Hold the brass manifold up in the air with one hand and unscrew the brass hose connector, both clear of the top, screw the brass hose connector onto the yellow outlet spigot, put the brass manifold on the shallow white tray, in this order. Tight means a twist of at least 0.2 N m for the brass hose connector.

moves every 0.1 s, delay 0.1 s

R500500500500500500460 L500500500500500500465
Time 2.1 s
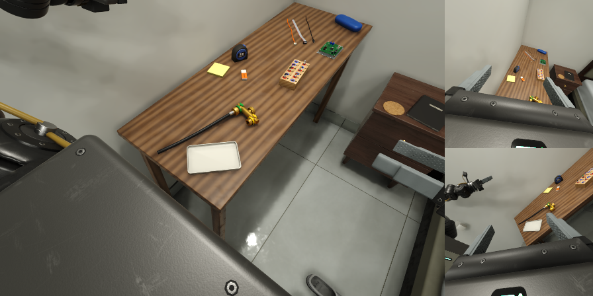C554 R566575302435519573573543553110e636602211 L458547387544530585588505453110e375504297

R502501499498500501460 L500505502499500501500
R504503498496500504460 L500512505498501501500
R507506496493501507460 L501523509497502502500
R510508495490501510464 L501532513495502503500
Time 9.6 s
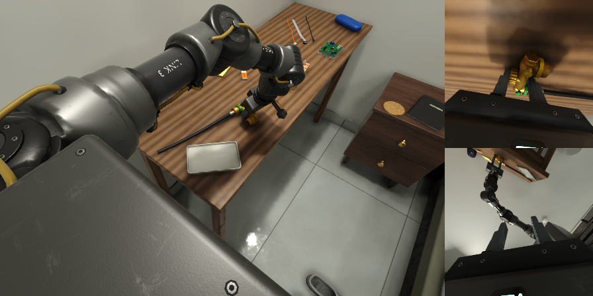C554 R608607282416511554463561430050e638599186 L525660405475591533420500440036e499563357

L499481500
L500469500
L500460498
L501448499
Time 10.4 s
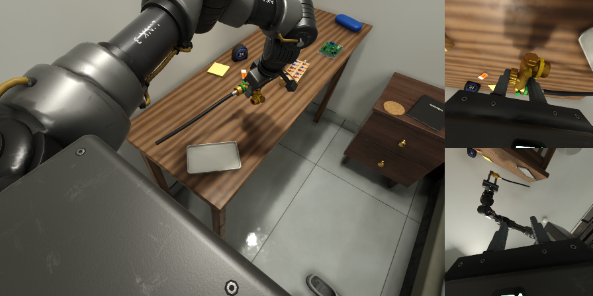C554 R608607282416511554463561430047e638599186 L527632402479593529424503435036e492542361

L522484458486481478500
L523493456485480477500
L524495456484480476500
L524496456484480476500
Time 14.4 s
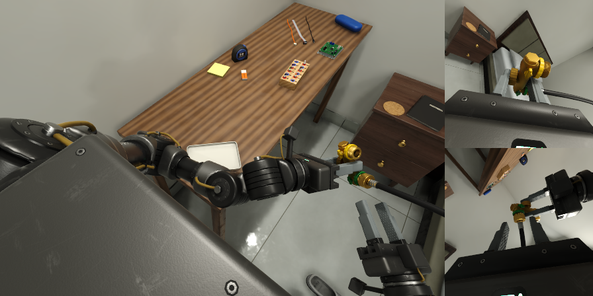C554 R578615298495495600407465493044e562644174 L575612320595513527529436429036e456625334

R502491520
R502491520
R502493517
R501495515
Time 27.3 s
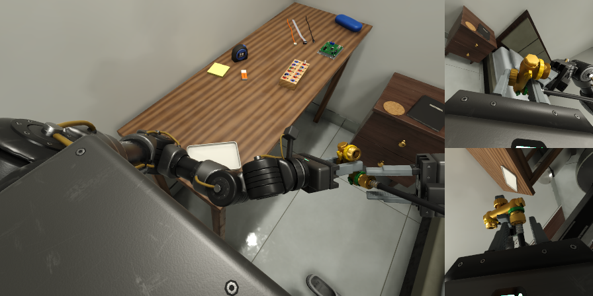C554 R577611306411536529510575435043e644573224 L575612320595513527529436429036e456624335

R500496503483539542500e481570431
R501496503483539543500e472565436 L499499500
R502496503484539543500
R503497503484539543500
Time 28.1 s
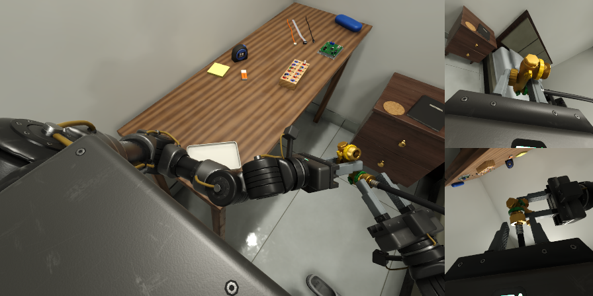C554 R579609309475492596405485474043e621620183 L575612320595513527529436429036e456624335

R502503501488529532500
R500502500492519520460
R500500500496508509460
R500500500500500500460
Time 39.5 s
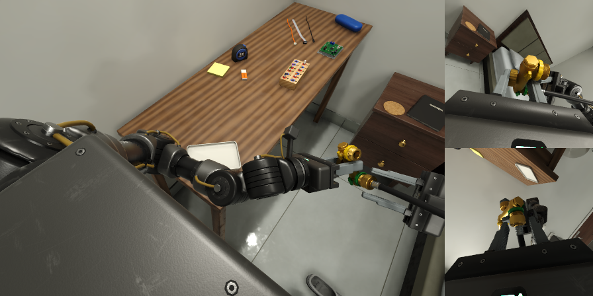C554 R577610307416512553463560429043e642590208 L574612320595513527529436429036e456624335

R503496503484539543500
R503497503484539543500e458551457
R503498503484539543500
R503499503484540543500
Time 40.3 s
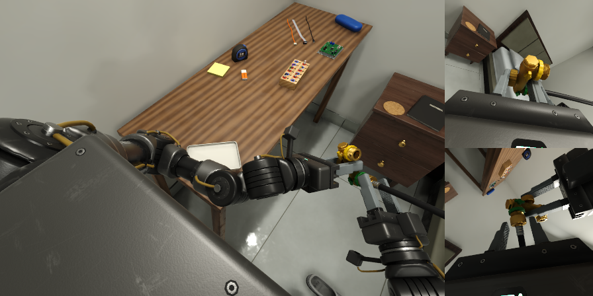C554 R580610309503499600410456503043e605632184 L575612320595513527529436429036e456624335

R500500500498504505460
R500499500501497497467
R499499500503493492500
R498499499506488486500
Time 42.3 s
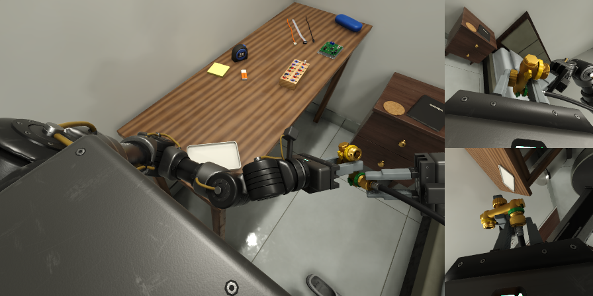C554 R577612306415549518532576443030e644571226 L575612320595512528529436429036e456625334

R501503499514470467500
R502502499514470467500 L499499499
R503502499513471467500
R504501499513470467500
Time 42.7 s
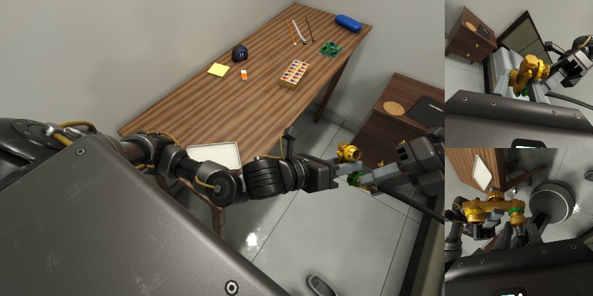C554 R578613305441581500579558480030e638547243 L575612320595513527529436429036e456624334

R504500499513471467500
R503499499512474472500
R503499499510479477500
R503499499507483483500e482478511
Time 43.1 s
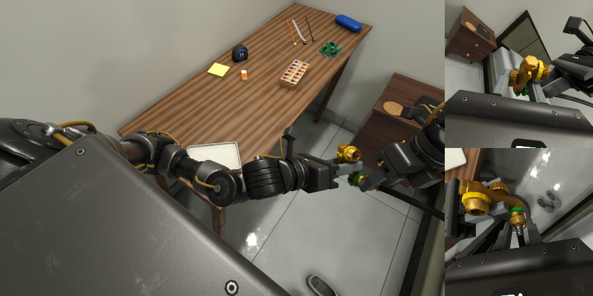C554 R580614305480598501596519521030e628531254 L575612320595513527529436429036e456624334

R502499499505488487500
R501499500503493493500
hold
hold
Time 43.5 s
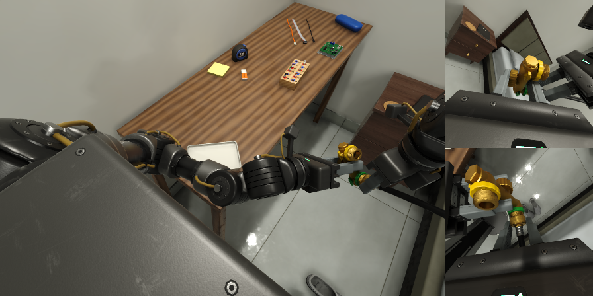C554 R580613305496600506593502536030e622523258 L575611320595513527529436429036e457624335

hold
R499501499499501502513
R499502500499502503500
R498502500497506506500
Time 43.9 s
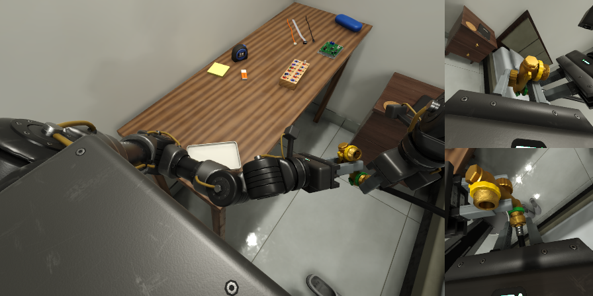C554 R580613305495600505593503536037e621524258 L575612320595514527529436429036e456624335

R498500500496510511500
R498499499493516518500
R498499498490522525500
R496499498487530533500
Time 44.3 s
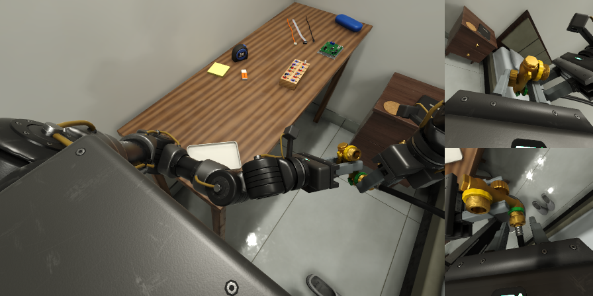C554 R580613305477597500596522519043e626528255 L575612320595513527529436429036e456624335

R496498499485534538500
R497497500484537541500
R497496501483538542500
R497496501483538542500
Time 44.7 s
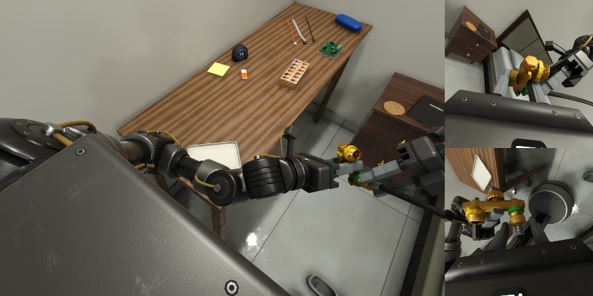C554 R578612305432573504569565468043e638546243 L574612320595514527529436429036e456624335

R498496502484537542500
R499496502484538542500
R500496502484538542500
R500496502483538542500
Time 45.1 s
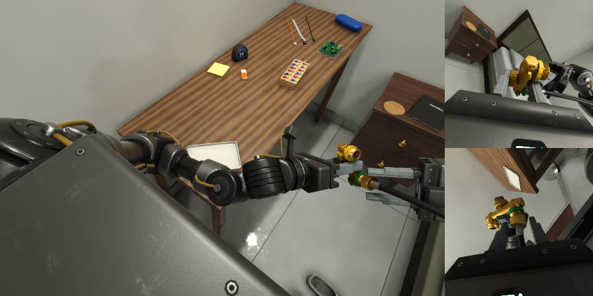C554 R577611306411531533500573432043e644576221 L574612320595514527529436429036e456624335

R501496503484538543500e476566434
R501496503484539543500e469559439
R502497503484539542500
R503497503484539543500
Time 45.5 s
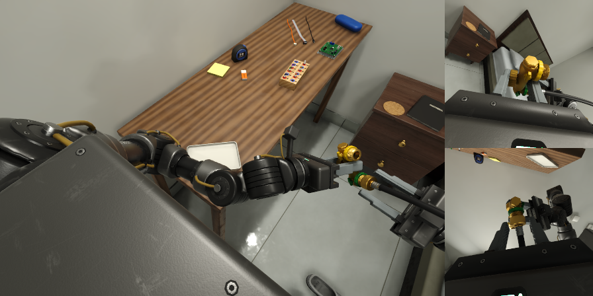C554 R578610307432497573431537437043e637602195 L574612320595514527529436429036e456624335

R504498503484539543500
R504499502484539543500
R504500502484538541500
R503501501486532534500
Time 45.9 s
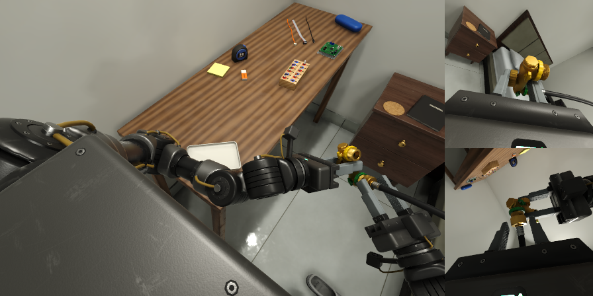C554 R580610308482492598405477481043e618622182 L574612320595514527529436429036e456624335

R501501500490523526460
R500501499495513514460
R500500499499504504460
R500499500501497497460e512495499
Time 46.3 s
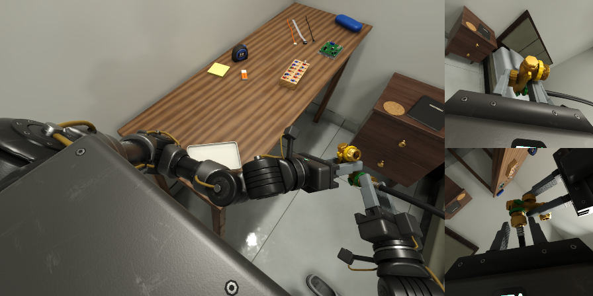C554 R581611308510503599414449511033e596637185 L575612320595513527529436429036e456624335

R500499500503493492500
R499499500506488486500
R497498500508483480500
R496498499510477474500
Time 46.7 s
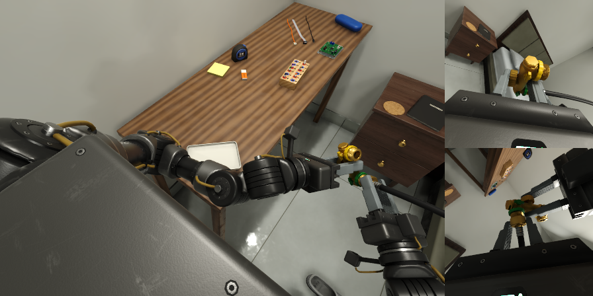C554 R580610309498497600408461497030e603633183 L575612320595514527529436429036e457624334

R496499499512473470500
R496500498513470467500
R495500498513470467500
R495500498513470466500
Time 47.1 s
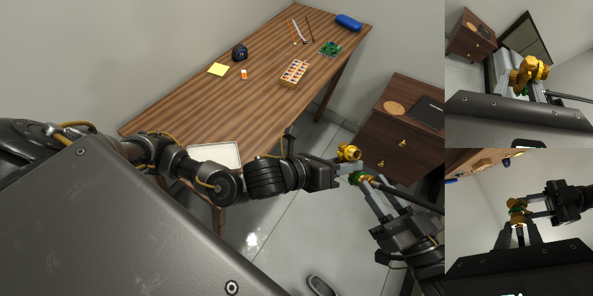C554 R579610308458489590409504459030e622619183 L575612320595514528530436429036e456624334

R495501498513471467500
R497501498513471467500e532456539
R497501498513471467500
R498501497513471466500
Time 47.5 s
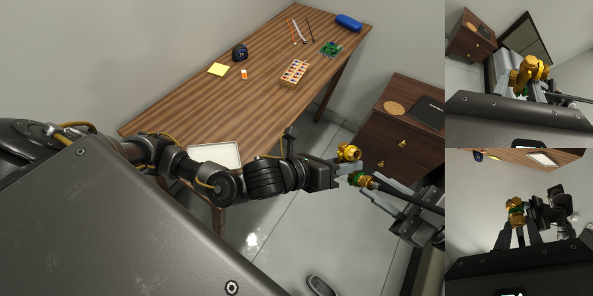C554 R578611307423501564444549433030e636603195 L575612320595513528530436429036e456625334

R498502497513471467500
R498502498513471467500
R499503498513470466500
R500503498513470466500
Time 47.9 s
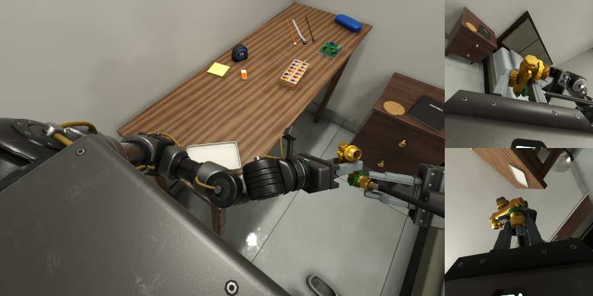C554 R577611306411531533501574433030e644583215 L575612320595513528529436429036e456625334

R500503498513470466500
R501503498513471467500
R502503498514471467500
R503502498514470467500
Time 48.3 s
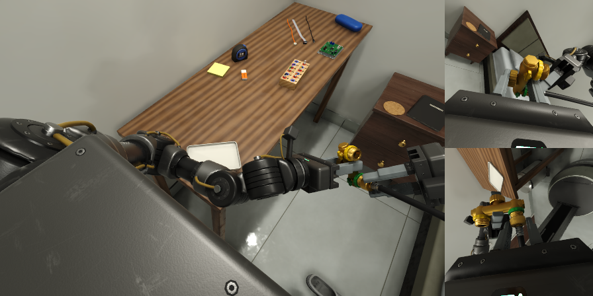C554 R578612305425565507558571460030e642558235 L575612320595513527529436429036e456624334

R503502498513470466500
R503501498513471467500e472448531
R503501499513471468500
R504500499511474471500
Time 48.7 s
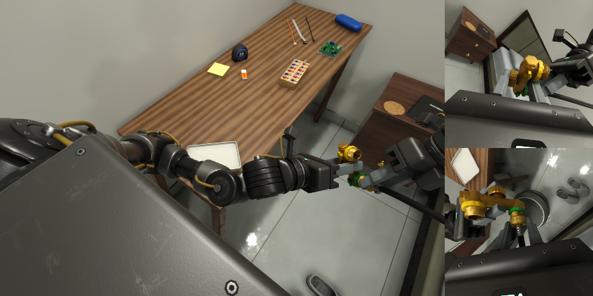C554 R579613305461592499592539503030e633537249 L575612320595513527529436429036e456624335

R503499499509478476500
R503499499507483482500
R502500500506488488500
R501500500503494493500
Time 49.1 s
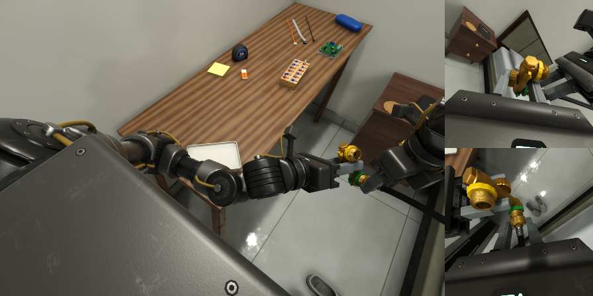C554 R580613305491600504594507533030e624525256 L575612320595513527529436429036e456624335

hold
hold
hold
hold
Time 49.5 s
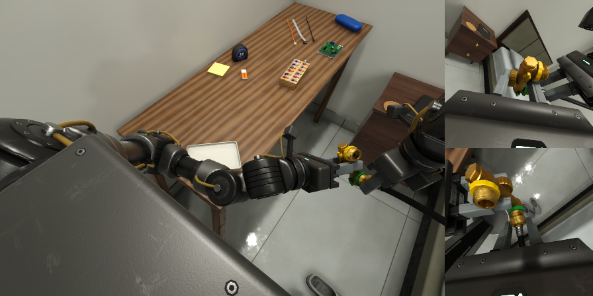C554 R580613305495600505593503536030e622523258 L575612320595513527529436429036e456624335

hold
R500496496
R500492494
R496487499
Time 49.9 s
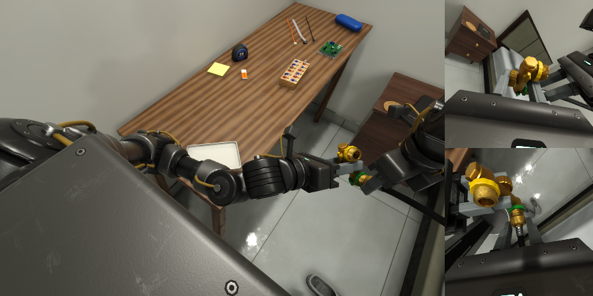C554 R580613304495600505593503536030e622523257 L574612320595513527529436429036e456624335

R491483507
R488480512
R486480513
R487480512
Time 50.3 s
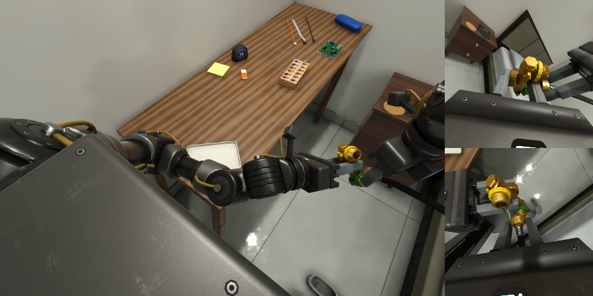C554 R577605307495600505593503535030e619519258 L575612320595513527529436429036e456624335

R488482511500500501500
R490484509
R492488508
R494495506
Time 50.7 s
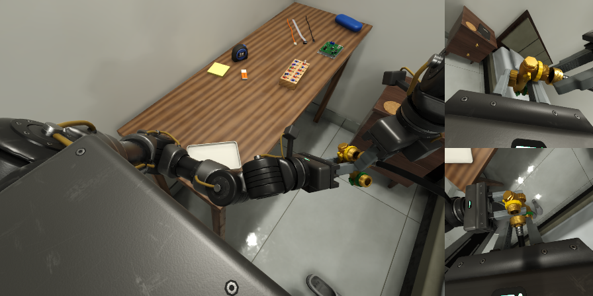C554 R573599311494600505593504536030e614515260 L575612320595513527529436429036e456624335

R497501505
R498503504
R499503503
R499502502
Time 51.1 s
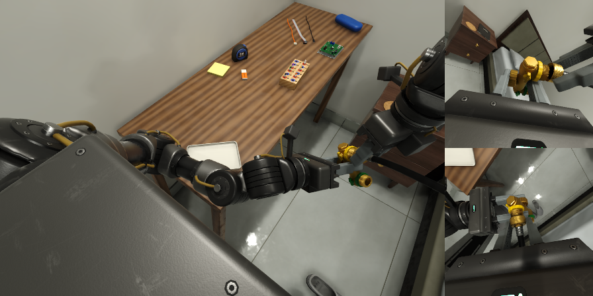C554 R571599313494600505593504536030e612515262 L575612320595513527529436429036e456624335

R499502502
R499502502499502502500
R498502502498504505500
R498501501497507508500
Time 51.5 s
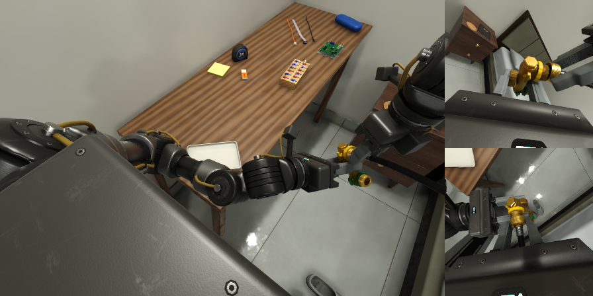C554 R571599314492600504594506534030e612515263 L574612320595514527529436429036e456624335

R498501500496510511500
R498501500495513515500
R498500500494516518500
R498500501492518520500
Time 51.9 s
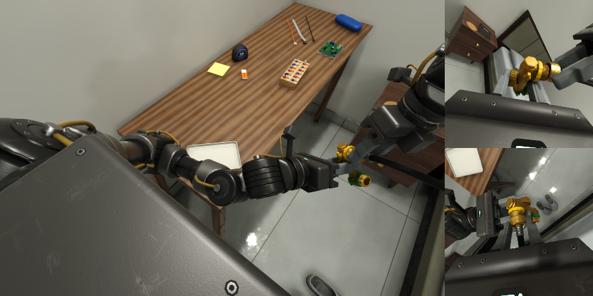C554 R571599314477597500595523519030e616520261 L574612320595514527529436429036e456624335

R498500501491521523500
R497500501490524527500
R498500501489527530500
R498500500488528531500
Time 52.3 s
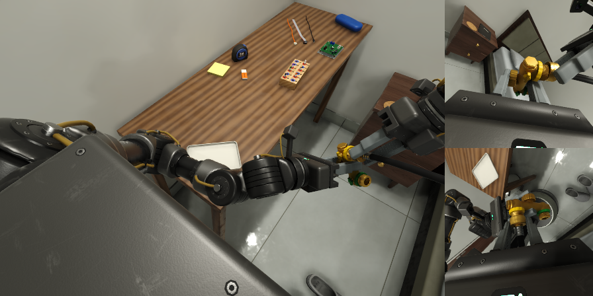C554 R570599314447585499584553487030e626532256 L574612320595514527529436429036e456624335

R499500501488528531500
R498499501488528531500
R498499502488528531500
R498499501487528531500
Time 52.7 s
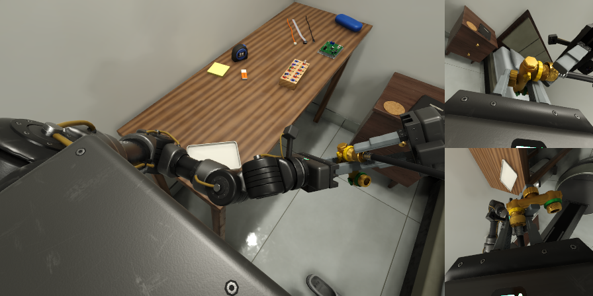C554 R569599314419557513544575451030e638554244 L574612320595514527529436429036e456624335

R499499502487529531500 L501498498500500499500
R499499502488528531500
R500499502488528530500e495561451
R500498502488529531500
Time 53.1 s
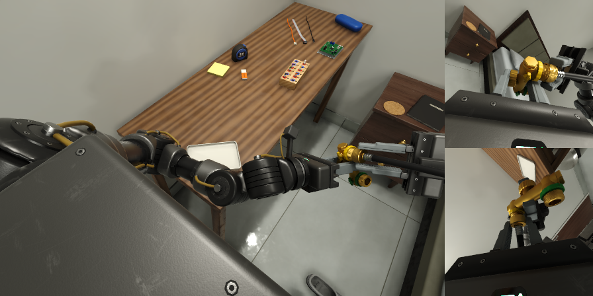C554 R569598315411525539489571431030e641580226 L574612320595513527529435429036e456624335

R501498502487528530500
R501499501487528531500
R502499501488528531500
R502499501487528531500
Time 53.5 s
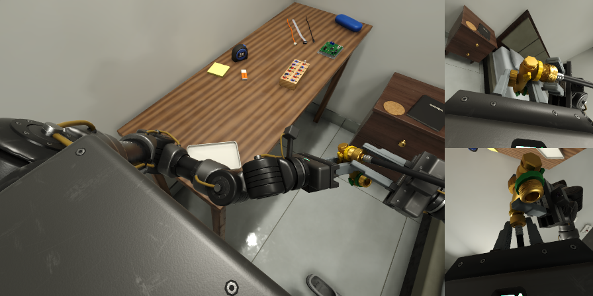C554 R569598316427500569438544435030e636602208 L575612320595514527529436429036e456624335

R502499501487528530500e469539474
R502500501487528530500
R502501501487528531500
R503500500488528531500
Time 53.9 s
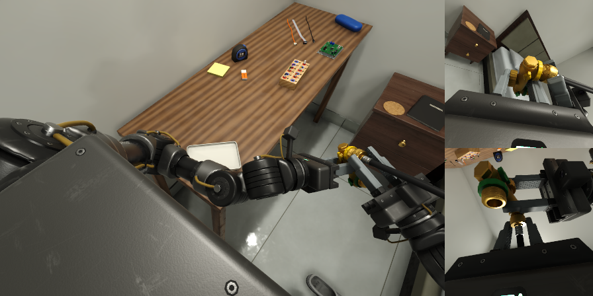C554 R570598316461490592408502461030e623619197 L574612320595513527529436429036e456624335

R503500500488527530500
R502499499489524527500
R502499498491520522500
R501499498493515517500
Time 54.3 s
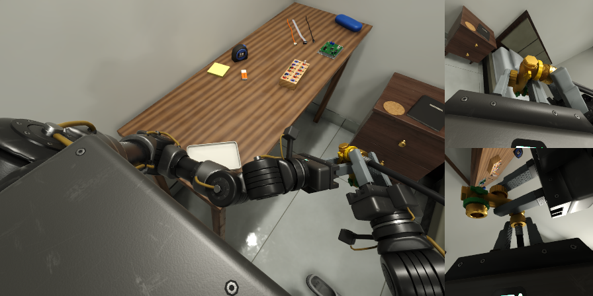C554 R571597316498498600408461498030e599636198 L575612319596513527528436429036e456624334

R501500498495511512500
R501499498497507507500
hold
hold
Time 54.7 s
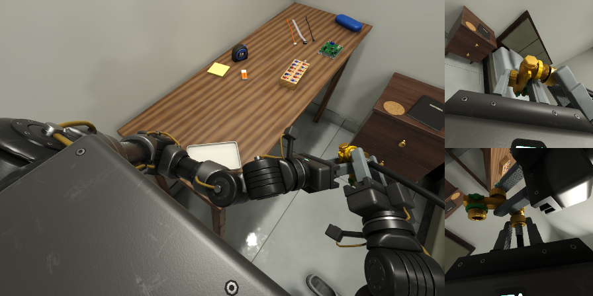C554 R572597315511505599415449512030e578643202 L575612320595513527529436429036e456624334

hold
R500499499
R500498499
hold
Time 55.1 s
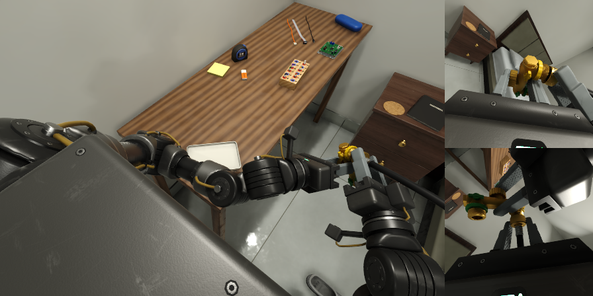C554 R572597315512505599415449513030e576644202 L575612320595513527529436429036e456624334

hold
hold
R500498499500494496500
R499496499501488491500
R500496500502482484500
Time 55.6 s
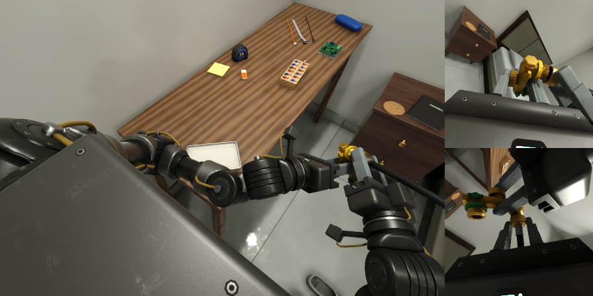C554 R572597315509505599414450510030e581643202 L575612320595513527529436429036e457624334

R500498501503477478500
R498499501505472471500
R496500499507468466500
R495501498510466464500
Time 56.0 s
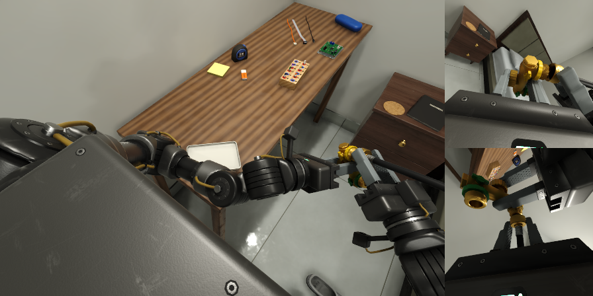C554 R571595316482501598404477483030e616625199 L575612320595513527529436429036e456624334

R496502497512466463500
R497502497513466464500
R498501496514466464500
R498501496514467464500
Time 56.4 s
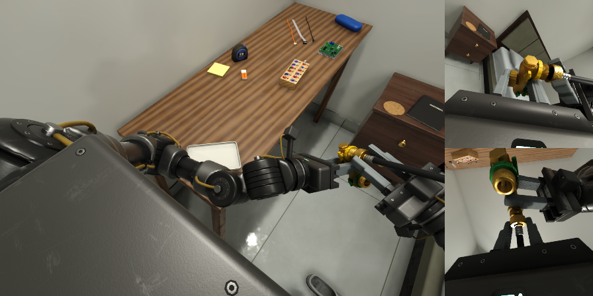C554 R570596315441506581423528442030e634605202 L575612320595513527529436429036e456624334

R498502497514467463500
R499502497514467463500e516442545
R500502497514467464500 L499499500
R500502497514467464500
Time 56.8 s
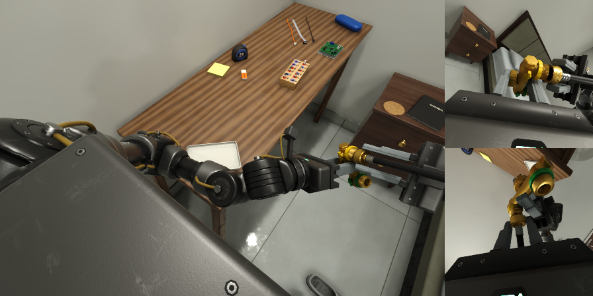C554 R569597314419528551478567429030e642585217 L575612320595513527529436429036e456624334

R500502498514468465500
R501502498512472468500
R502502498511476473500
R502501498508481479500
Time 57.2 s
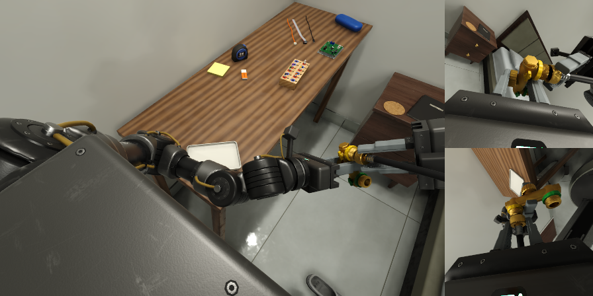C554 R570598313423558525540575447030e642562235 L575612320595513527529436429036e456624334

R501501499506487485500
R500500500503493492500
hold
hold
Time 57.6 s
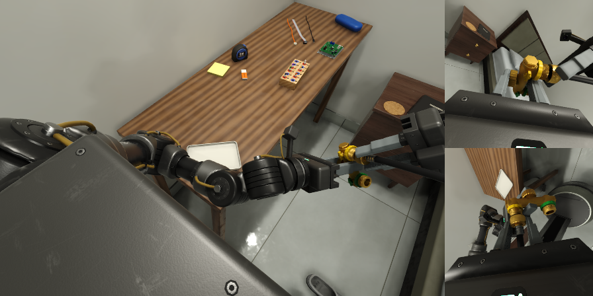C554 R570598312433573516565567465030e639551242 L575612320595513527529436429036e456624334

hold
hold
hold
R499500500503502500500
R499500500505503500500
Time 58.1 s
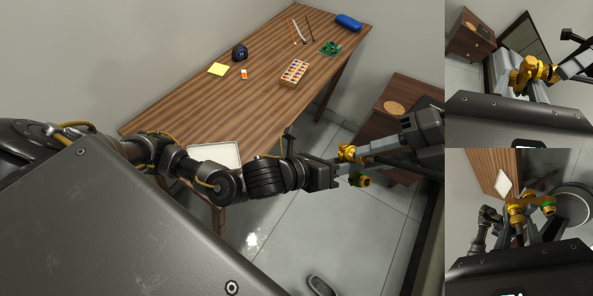C554 R570598313433573516565567465030e639550242 L575612320595513527529436429036e456624334

R499500500504503500500
R499501501
R499501502
R499502503
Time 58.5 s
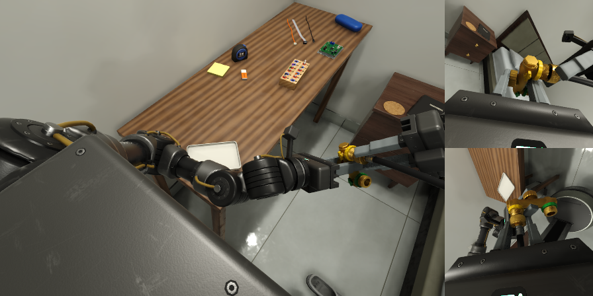C554 R570598313434572522564569466030e640552240 L574612320595513527529436429036e456624335

R499501502
R499501501
R499500500500502502500
R499500500499504505500
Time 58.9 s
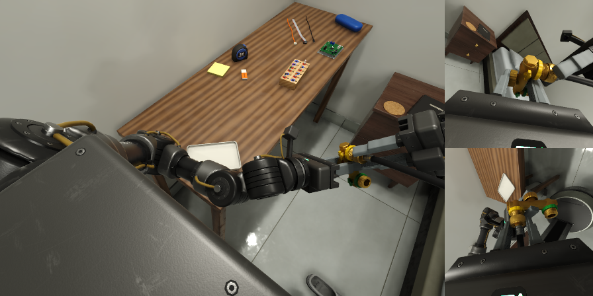C554 R570599314434572522564569466030e639553241 L575612320595513527529436429035e456624334

R499500500497506507500
R500499500496508509500
R499499500495511512500
R499499500494514515500
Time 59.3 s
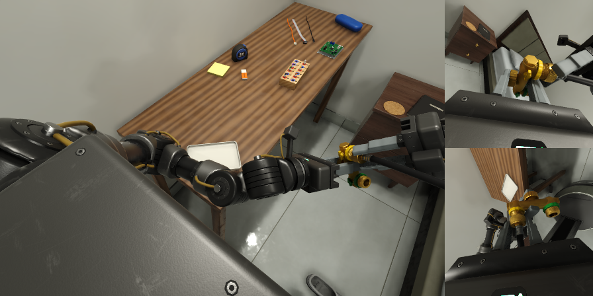C554 R569599314430567525555573459030e641557238 L574612320595513527529436429036e456624335

R499499500493516517500
R499498501492518520500
R499498501490520522500
R499498501489522525500e502536468
